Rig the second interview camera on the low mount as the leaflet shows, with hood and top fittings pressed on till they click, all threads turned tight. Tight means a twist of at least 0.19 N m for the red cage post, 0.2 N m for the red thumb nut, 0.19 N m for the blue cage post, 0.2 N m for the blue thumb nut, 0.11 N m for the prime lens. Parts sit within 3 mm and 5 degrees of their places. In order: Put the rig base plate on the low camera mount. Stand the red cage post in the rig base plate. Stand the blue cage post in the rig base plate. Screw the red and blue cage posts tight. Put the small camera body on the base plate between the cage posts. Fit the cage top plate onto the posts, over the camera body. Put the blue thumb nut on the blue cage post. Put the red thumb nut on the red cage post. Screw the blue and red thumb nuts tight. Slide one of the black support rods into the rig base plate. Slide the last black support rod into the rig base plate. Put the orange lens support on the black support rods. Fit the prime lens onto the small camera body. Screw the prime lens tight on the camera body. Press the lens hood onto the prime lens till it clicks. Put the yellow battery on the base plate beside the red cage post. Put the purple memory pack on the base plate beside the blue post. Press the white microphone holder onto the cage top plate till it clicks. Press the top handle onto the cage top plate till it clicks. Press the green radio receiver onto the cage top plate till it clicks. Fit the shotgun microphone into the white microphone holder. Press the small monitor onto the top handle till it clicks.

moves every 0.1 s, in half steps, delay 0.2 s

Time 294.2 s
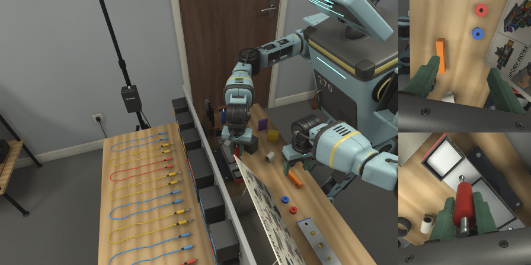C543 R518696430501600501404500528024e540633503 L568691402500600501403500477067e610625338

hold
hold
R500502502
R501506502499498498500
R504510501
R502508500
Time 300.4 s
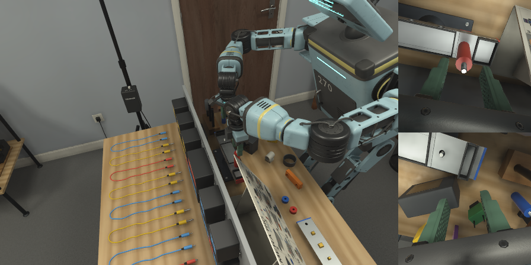C543 R513696491500600499419501559043e539632564 L517687429500600499524499403044e572625376

R493536603500404500500 L500500500
R492534597500412500500e539500566
R490530588500420500500e536498554
R493524568500436500500e526496537
R495516544500458498500e517498523
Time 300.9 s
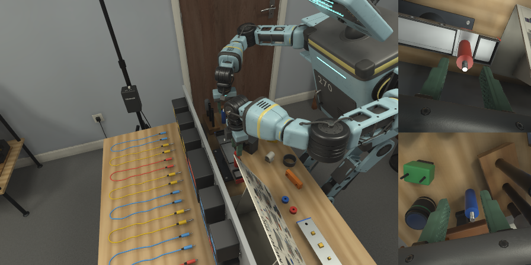C543 R511705518500600499402500479043e549633583 L517687429500600499525499403044e572625376

R497506520502478500500
R499502506
hold
hold
R500512500 L500512500
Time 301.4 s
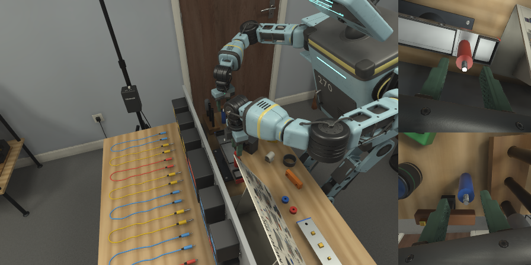C543 R510707524500600500409500460043e552633586 L517687429500600499525499403044e572625376

R498526500498500500500 L502526500
R498542500 L502544500
R498548500 L501550502502502500500
R500544500 L500544502
R498532500 L500532500500500500490
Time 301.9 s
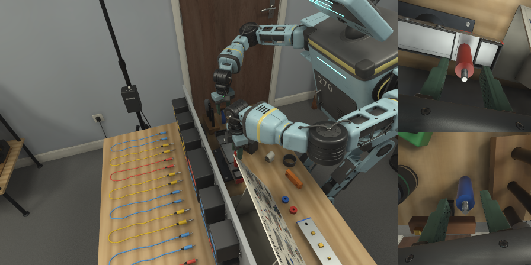C543 R510715524500600499409500460043e551636585 L517695430500600500524500403044e572630377

R500520498 L500520500
R500512500500500500460 L502514500
R500506500500500500460 L500506500
R500502500500500500461
hold
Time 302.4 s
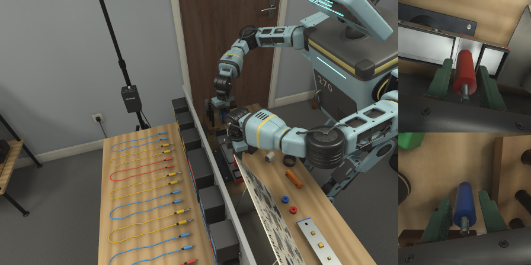C543 R510720524500600499409500460025e551639584 L517701430500600500524500403034e572633377

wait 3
R500492500
R500482500
R500464500
R499448498500498500500
R498438485500488500500
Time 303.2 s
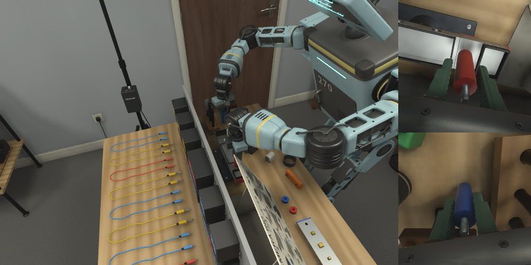C543 R510718524500600499409500460024e551637585 L517701430500600500524500403034e572633377

R498436468500476500500
R496440441500456500500e471472466
R496446419500438498500
R493450405500426498500
R493450397500418500500
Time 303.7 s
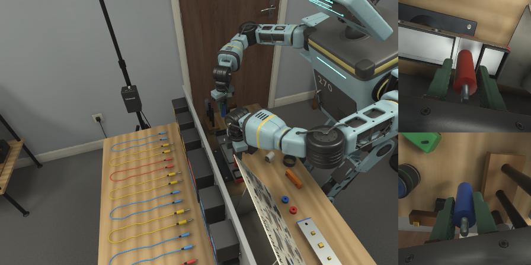C543 R509702514500600499422500438024e546631579 L517701430500600500524500403034e572633377

R494452393498416501500
R494454393498416501500
R495470398500414500500
R495490404500416500500
R497516423500424500500
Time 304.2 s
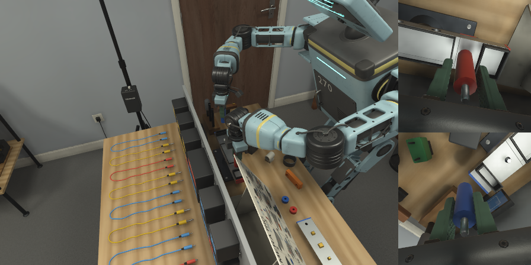C543 R508689487500600499487499401024e536627556 L517701430500600500524500403034e572633377

R500534444498434501500e491512446
R500538469498452501500 Le500492500
R500528485500472500500
R501516496500488500500
R500508500500496500500
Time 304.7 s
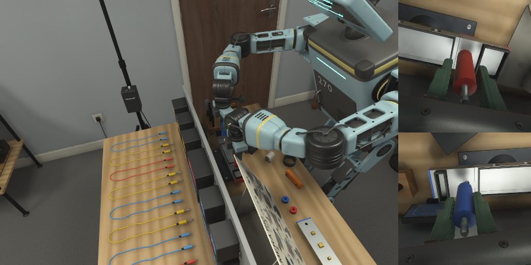C543 R507695471501600499544499410024e534630543 L517701430500600500524500403034e572632377

hold
R500496500
hold
R502502500
R502508500501500502500
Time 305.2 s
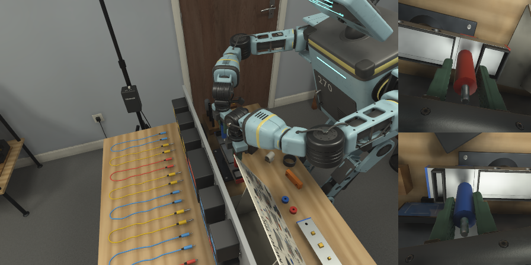C543 R507697470501600499547499412024e534630543 L517701430500600500524500403034e572632377

R500510500
R500508500
R500508500
R500508500
R500506500
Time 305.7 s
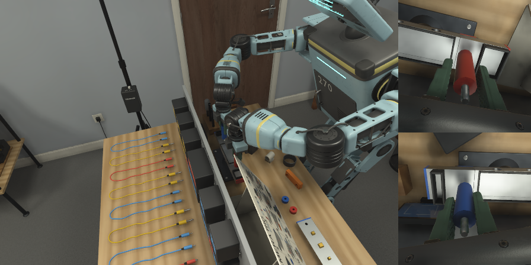C543 R508698470500600500547500412024e534631542 L517701430500600500524500403034e572632377

R500506500
R500508500
R500508500
hold
R500502500
